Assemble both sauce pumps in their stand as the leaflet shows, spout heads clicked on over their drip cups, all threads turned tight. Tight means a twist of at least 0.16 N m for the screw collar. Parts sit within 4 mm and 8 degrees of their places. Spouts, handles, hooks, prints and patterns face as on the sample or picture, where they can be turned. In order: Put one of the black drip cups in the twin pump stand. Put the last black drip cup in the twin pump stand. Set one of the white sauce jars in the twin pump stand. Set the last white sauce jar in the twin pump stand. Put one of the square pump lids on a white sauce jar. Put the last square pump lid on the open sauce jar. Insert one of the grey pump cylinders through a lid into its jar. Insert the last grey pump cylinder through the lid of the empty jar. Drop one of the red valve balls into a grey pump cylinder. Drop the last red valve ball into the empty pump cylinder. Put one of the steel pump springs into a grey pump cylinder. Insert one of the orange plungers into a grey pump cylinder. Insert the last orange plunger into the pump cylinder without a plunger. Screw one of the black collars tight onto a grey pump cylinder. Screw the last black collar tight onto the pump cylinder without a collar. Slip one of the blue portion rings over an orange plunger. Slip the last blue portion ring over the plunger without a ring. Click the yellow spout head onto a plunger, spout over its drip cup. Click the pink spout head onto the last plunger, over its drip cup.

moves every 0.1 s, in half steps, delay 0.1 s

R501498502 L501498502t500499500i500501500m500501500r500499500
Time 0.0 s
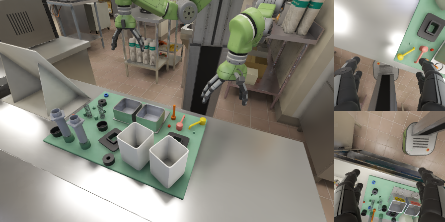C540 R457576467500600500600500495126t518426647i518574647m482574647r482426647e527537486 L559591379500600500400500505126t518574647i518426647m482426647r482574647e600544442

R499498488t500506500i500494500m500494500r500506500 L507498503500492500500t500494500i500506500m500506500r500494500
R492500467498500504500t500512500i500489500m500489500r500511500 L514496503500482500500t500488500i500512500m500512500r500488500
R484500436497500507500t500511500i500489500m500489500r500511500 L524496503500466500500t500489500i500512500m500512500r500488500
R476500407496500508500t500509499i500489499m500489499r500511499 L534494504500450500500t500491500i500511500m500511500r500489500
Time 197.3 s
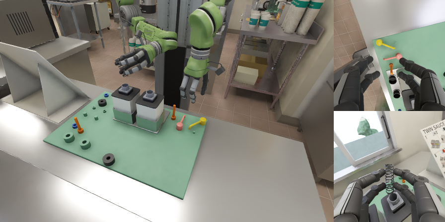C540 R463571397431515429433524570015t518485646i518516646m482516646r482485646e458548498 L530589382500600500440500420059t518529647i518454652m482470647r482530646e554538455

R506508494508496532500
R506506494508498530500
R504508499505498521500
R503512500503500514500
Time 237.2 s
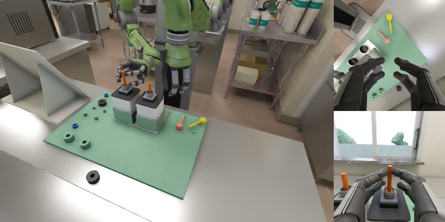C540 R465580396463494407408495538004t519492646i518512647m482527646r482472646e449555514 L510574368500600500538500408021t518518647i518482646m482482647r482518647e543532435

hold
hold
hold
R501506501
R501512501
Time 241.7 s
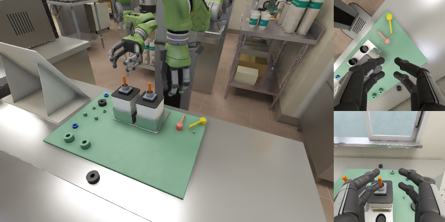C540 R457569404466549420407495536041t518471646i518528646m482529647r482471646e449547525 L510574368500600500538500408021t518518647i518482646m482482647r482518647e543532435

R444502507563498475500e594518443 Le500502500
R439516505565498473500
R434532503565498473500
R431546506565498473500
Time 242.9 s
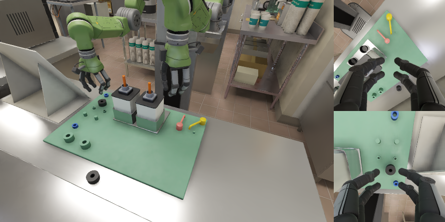C540 R428609413501600501405500532041t518471646i518528646m482529647r482471646e459549483 L510574368500600500538500408021t518518647i518482646m482482647r482518647e543532435

R503554514
hold
R503502503
hold
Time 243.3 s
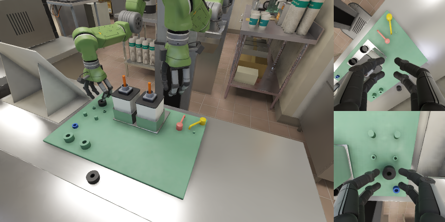C540 R428616415500600500405500532041t518471646i518528646m482529647r482471646e460551485 L510574368500600500538500408021t518518647i518482646m482482647r482518647e543532435

R503502503
R501514501
R501530501
R501532501
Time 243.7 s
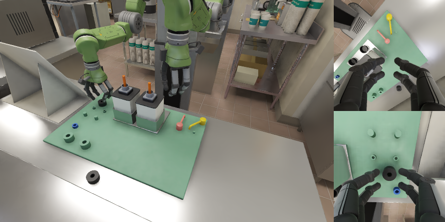C540 R428620415500600500405500532041t518471646i518528646m482529647r482471646e460552485 L510574368500600500538500408021t518518647i518482646m482482647r482518647e543532435

R501522501
R501512504
hold
hold
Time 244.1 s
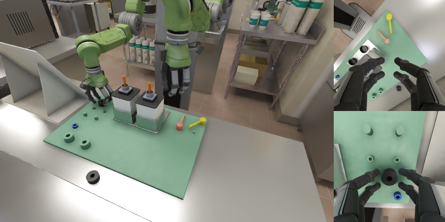C540 R428623415500600500405500532041t518471646i518528646m482529647r482471646e460553485 L510574368500600500538500408021t518518647i518482646m482482647r482518647e543532435

R501498501
Rt500502500i500498500m500497500r500503500
R501502501t500508500i500492500m500492500r500508500
R501506501t500509500i500492500m500492500r500509500
Rt500505499i500492498m500493498r500507498
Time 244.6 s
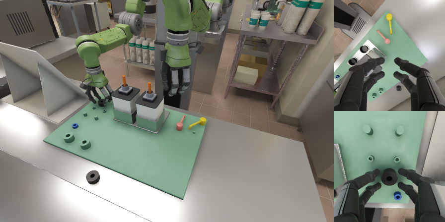C540 R428623415500600500405500532032t518476646i518525646m482524647r482475647e460553485 L510574368500600500538500408021t518518647i518482646m482482647r482518647e543532435

Rt500501500i500499500m500499500r500501500
Rt500504500i500496500m500496500r500504500
Rt500506498i500492498m500492498r500508498
Rt500513495i500481493m500481493r500519493
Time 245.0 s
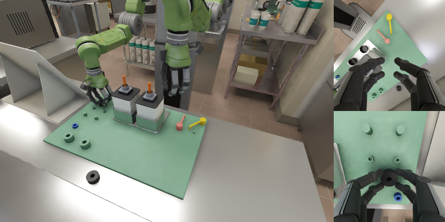C540 R428624415500600500405500532023t518481646i518520646m482520646r482480646e460553485 L510574368500600500538500408021t518518647i518482646m482482647r482518647e543532435

Rt500514494i500479491m500480491r500520491
R501496501t500510497i500486495m500486495r500514495 L501496501
R503482500 L504486501
R507464498500498500500 L511476500
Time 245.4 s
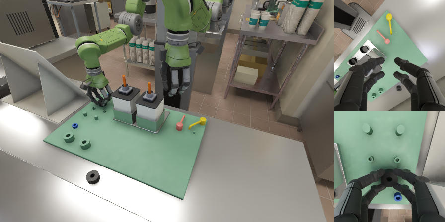C540 R428623415500600500405500532017t519483645i518516645m482516645r482484645e460553485 L510574368500600500538500408021t518518647i518482646m482482647r482518647e543531435

R515440495500496500500t500510496 L531474494
R527422490500494500500 L552480489
R538412484500492500500t500511495i500485494m500485494 L569496483
R546412478500490500500t499512495i500483493m500483493r500516493 L573512482
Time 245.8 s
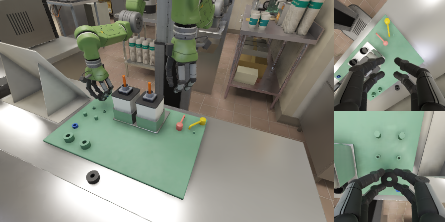C540 R432610413500600499404500529017t519483645i518516645m482516645r482484645e460549485 L518569366500600500538500408021t518518647i518482646m482482647r482518647e546529435

R549412475500490500500t499514494i500480492m500480492r500519492 L570520482
R549412475500490500500i500479491m500479491r500520491 L562518485
R548412476501490499500t499514494 L546514489499500499500
R549412478501490499500 L528508494
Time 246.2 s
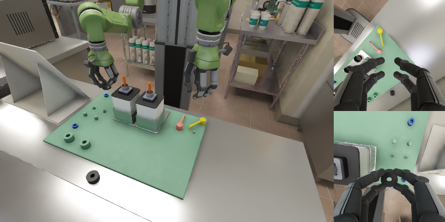C540 R442591407499600499402500522016t519484645i518515645m482515645r482485645e461542481 L532573362499600500538501408021t518518647i518482646m482482647r482518647e550531434

R552414475501488499500 L513502498
R556420474501488499500
R562426471500486500500t499512495i500484493m500484493r500516493
R570438468500484500500t499509496i501488495m501488495r501512495 L500500503
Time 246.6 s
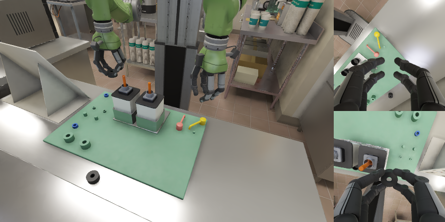C540 R454574402500600500401500513016t519484645i518515645m482515645r482485645e462533475 L534574361500600500538500408021t518518647i518482646m482482647r482518647e551531434

R580458460500484500500
R587478456500482500500
R591492454500480497500t499511496i501486495m501486495r501514495
R590498456500480497500t499513495i501483493m501483493r501516493
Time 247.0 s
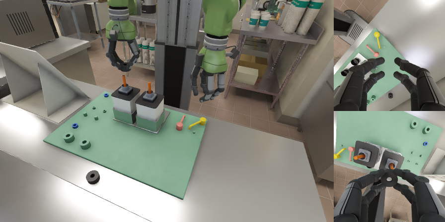C540 R471566393499600500400499500017t519483645i518516645m482516645r482484645e466528464 L534574362500600500538500408021t518518647i518482646m482482647r482518647e551531434

R581506462499482499500t499514494i501481492m501481492r501519492
R569516466499486499500t499515494i501480491m501479491
R545522479499490499500i501480491m501480491r501519492
R524524490i501480491m501480491r501519492
